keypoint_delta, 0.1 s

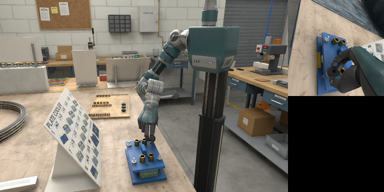R 31 455 790, 1 100 -3, -30 -2 -95, 22, tips 14 31 124, 24 70 125, 6 66 125, -9 40 59, -21 40 54. Base. Camera 545, 0 32 95, 100 0 0

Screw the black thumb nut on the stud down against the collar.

R499499499489501507507500494t500500500i500502500m500502500r500500500l500500500 B500500500
